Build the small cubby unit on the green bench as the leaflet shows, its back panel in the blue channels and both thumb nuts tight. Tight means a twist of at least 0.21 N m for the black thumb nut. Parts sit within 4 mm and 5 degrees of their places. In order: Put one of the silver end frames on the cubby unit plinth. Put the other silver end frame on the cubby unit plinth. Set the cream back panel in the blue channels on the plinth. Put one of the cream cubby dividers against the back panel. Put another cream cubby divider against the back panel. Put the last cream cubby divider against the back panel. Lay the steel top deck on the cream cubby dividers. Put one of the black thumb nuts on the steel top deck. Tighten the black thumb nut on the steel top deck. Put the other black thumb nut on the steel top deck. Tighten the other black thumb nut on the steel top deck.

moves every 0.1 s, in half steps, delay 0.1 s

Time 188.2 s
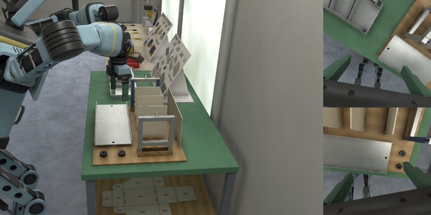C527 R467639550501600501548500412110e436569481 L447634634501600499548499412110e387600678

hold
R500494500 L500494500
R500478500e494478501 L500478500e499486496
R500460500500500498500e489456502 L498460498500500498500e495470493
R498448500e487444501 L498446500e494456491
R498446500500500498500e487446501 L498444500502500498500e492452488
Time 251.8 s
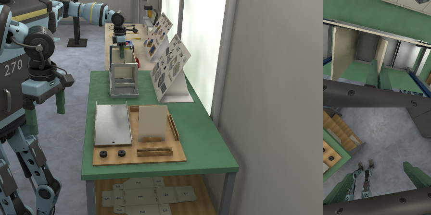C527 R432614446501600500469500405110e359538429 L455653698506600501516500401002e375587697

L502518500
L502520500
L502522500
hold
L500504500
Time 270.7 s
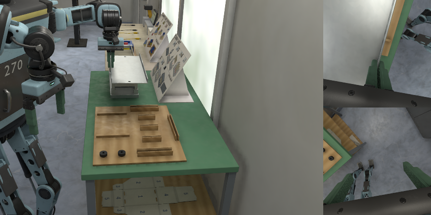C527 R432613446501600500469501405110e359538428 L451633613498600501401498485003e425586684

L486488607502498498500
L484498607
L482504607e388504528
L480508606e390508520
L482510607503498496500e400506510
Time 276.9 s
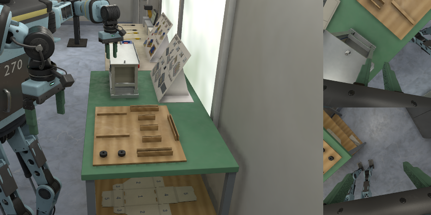C527 R432614446501600500469500405110e359538429 L447636643499600503419501441031e393586696

L521526400498468500500
L521526400498468500506
L521528400498468500500
L519530400498466500505
L519532400500466500500e598512431
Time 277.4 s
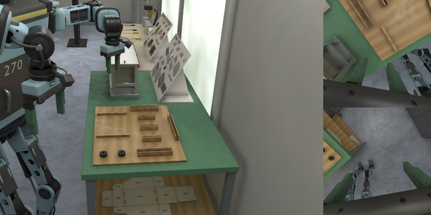C527 R432613446501600500469500405110e359538429 L453643616499600502441501419042e422588685

L521532400500468500505e592510423
L521532402498468500500
L519534402498468500500
L521534402498468500500
L521534402498468500500
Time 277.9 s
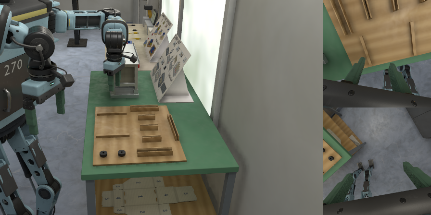C527 R432614446501600500469500405110e359538429 L458652588499600503469502405052e447593663

L519536402500468500500
L519536402500468500500e541522404
L520536404498468498500e532520407
L520536404498468498500e524524407
L518538404498468500500e516528405
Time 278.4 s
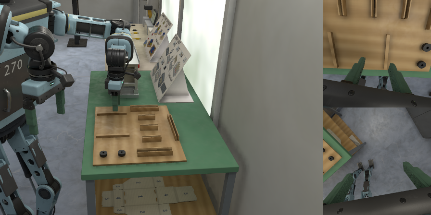C527 R432614446501600500469500405110e359538429 L463662561500600503499503400052e459600636

L520538404498468500500e510526404
L522538404500468500500
L520536406500470500500
L519532408498472498500
L517528420498478498500
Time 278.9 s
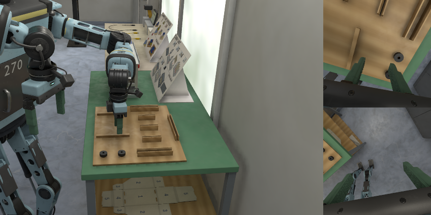C527 R432614446501600500469500405110e359538429 L468673534499600503529504404052e460608608

L515520440498488498500
L510510463498494500500
L505504487
hold
hold
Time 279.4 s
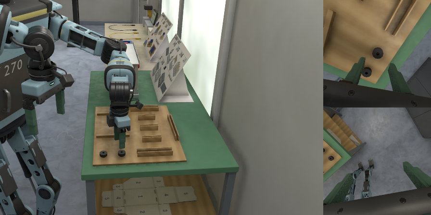C527 R432614446501600500469500405110e359538429 L471678520499600502540503409052e457611593

hold
hold
L506514501
L509532504
L507546504
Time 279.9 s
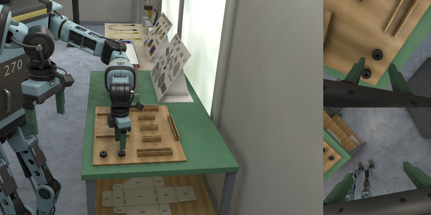C527 R432613446501600500469500405110e359538429 L472680520499600502540502408052e457611594

L507548504500500498500e493516492
L504542503
L502530500
L500518500
hold
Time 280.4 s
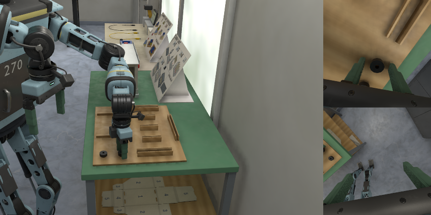C527 R432614446501600500469500405110e359538429 L473691521500600502540502408052e455616592

hold
L500500500500500500466
hold
hold
hold
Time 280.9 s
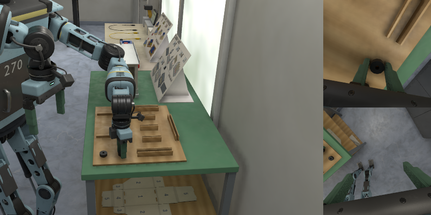C527 R432614446501600500469500405110e359538429 L473691521500600502540502408029e455617592

hold
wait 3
L500474500
L499448504500498500500
L498426518500492500500
L495416534500484502500e523458546
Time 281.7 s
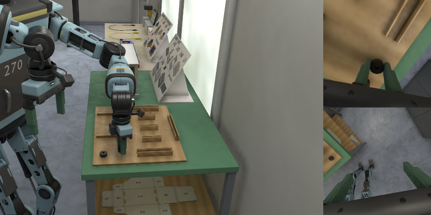C527 R432613446501600500469500405110e359538429 L473685521500600502541502409028e456614594

L491412551500476502500
L488420567502470500500
L486430579502466500500
L484438587500464502500
L483446592500462502500e499474594
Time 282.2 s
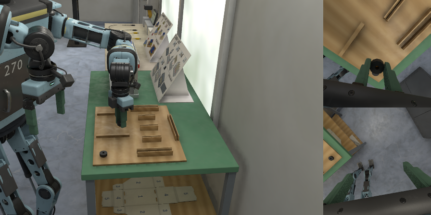C527 R432614446501600500469501405110e359538429 L470663536501600502561501421028e461604611

L484454597502462502500e493474593
L486458597502462502500e485478593
L485464601502462502500e478482596
L483466601500464500500e469482598
L483470603502464500500e461482596
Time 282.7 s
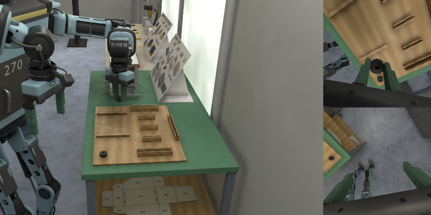C527 R432613446501600500469501405110e359538429 L467650562500600502585501447028e459598638

L485472603502462502500e454480594
L485476603500462502500
L484478605500464500500
L484478605502466500500
L486482605502470502500
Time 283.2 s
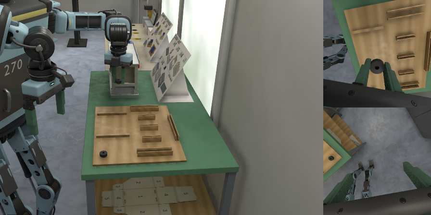C527 R432614446501600500469501405110e359538429 L462643591500600502598501479028e445593665

L486484605500470502500
L486486605500468500500
L486486603502466500500
L487488601502464500500
L487490600500464500500
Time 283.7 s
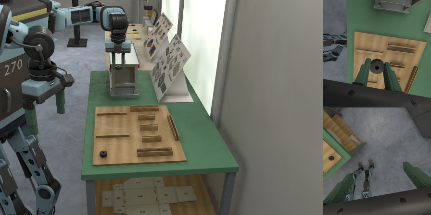C527 R432613446501600500469501405110e359538429 L458638620499600502599501510028e421588686

L488492596500464500500
L489492594500462500500e417490526
L489494592500462500500
L489494592502464500500
L488494596502464500500
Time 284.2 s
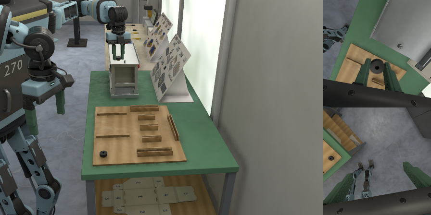C527 R432614446501600500469501405110e359539428 L455636646498600500590501545028e397584695

L489496602500464500500
L488498606500464500500e440496504
L488498606502464500500e449500501
L488498606502462500500e459496500
L488500606500464500500e468496497
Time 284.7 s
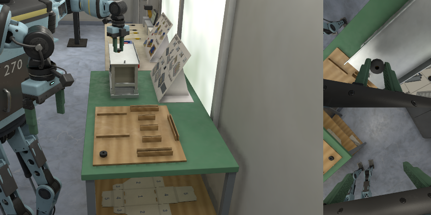C527 R432613446501600500469501405110e359538429 L452635674498600500569501573028e380582697

L490500606500464500500e474496499
L488504606502464500500e484498499
L490502606502464498500e490498500
L490504606502464500500
L488504606502462500500
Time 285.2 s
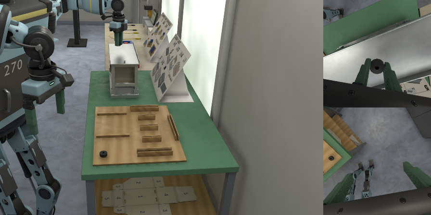C527 R432614446501600500469501405110e359538429 L449635703498600499539502592028e374581697

L488506604502464500500
L491506600500466500500
L492506594500468500500e531510500
L492506576502474500500
L495504552502480498500
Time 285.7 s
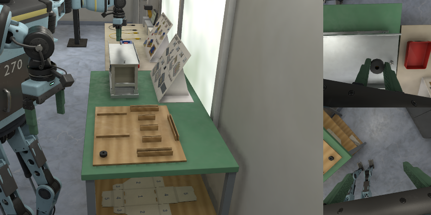C527 R432614446501600500469501405110e359538429 L446637731498600498506502600028e379582697

L499500526502490498500
hold
L502500500
hold
hold
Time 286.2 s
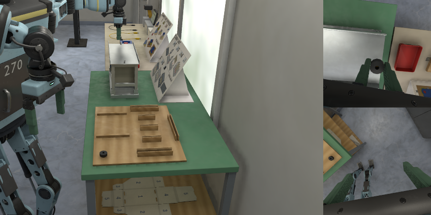C527 R432614446501600500469501405110e359538429 L446637738498600499497501600028e382582697

hold
L510508500
L518516500
L516518499
L508516502
L502514500
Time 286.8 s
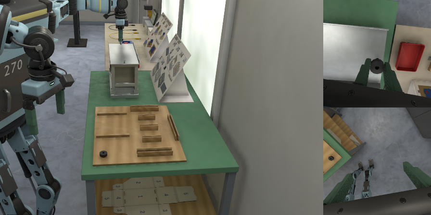C527 R432614446501600500469500405110e359538429 L449640738498600499497501600028e385583697

L500512500
hold
L502504500
hold
L500500500500500500500
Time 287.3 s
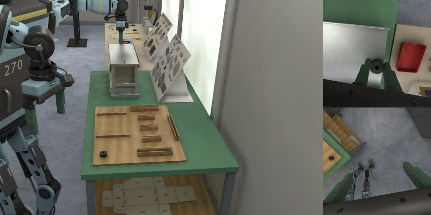C527 R432614446501600500469500405110e359538429 L449642738498600499497501600028e385583697

hold
L502504500
L502510498500508500500
L502508498500548500500
L502504500500590500500
L502504500500608500500
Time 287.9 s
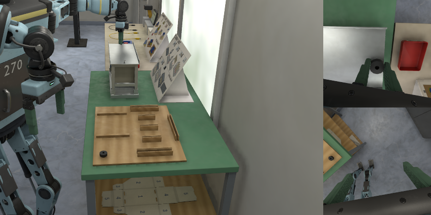C527 R432613446501600500469501405110e359538429 L449643738498600499513501599028e386583697

L502504500500612500500
L502504500498614500500e500508500
L502504500498614500500
L502504498500614500500
L502504498500614500500
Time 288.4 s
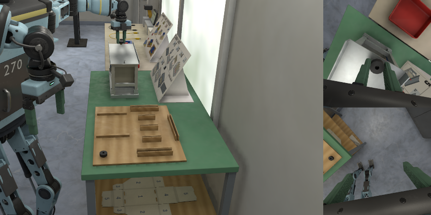C527 R432613446501600500469501405110e359538429 L449643738498600499592502538028e386584697

L502504500498612500500
L502504500498614500500
L502504498500614500500e500508500
L500504498500614500500
L500504500500614500500
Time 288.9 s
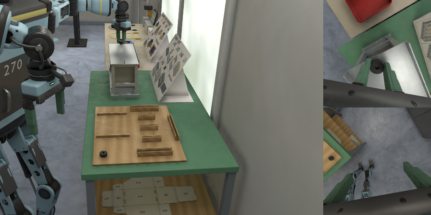C527 R432614446501600500469501405110e359538429 L449643738498600499578501437028e386584697

L500504500500612500500
L500504500500612500500
L500504500500614500500
L500504500500614500500e504508503
L500504500500614500500
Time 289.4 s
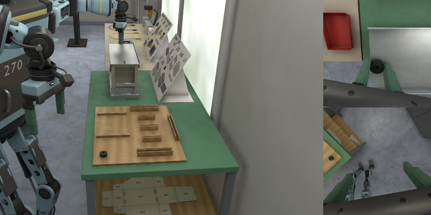C527 R432614446501600500469501405110e359538429 L449643738498600499483499402028e385584697

L500504500500612500500
L500504500500614500500
L500504500500614500500
L502504500500614500500
L502504500500614500500e500508500
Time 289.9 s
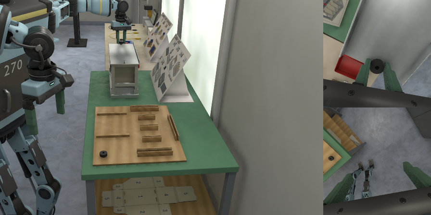C527 R432614446501600500469501405110e359538429 L449644738498600499405498468028e385585697

L502504500500612500500
L502504500500612500500
L502504500500606500500
L502504500500566500500
L502504500500524500500
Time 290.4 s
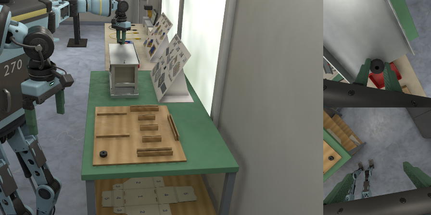C527 R432614446501600500469501405110e359538429 L449644738497600499425499566028e386585697

hold
hold
L502502500500500500510
L502502500500492500519
L502502500500452500500
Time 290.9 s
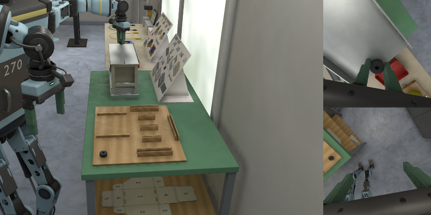C527 R432614446501600500469501405110e359538429 L449644738497600499432499573028e386585697

L500500502500408500500
L498498500500388500500e498504500
L498500500500384500500
L500500500500384500500
L500500500500384500500
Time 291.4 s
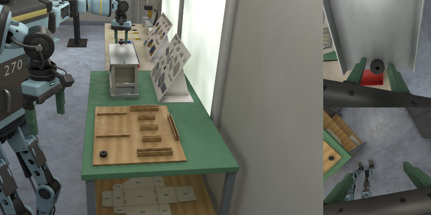C527 R432614446501600500469500405110e359538429 L449644738498600499400498502047e386585697

L500500500500384500500
L500500500500384500500e500504500
L500500500500384500500
L500500500500384500500
L500500500500384500500
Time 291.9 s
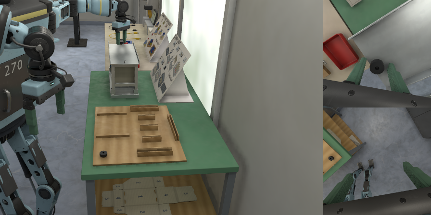C527 R432614446501600500469500405110e359539429 L449644738498600499454498411047e386585697

L500500500500384500500
L500500500500384500500
L500500500500384500500e498502500
L500500500500384500500
L500500500500386500500
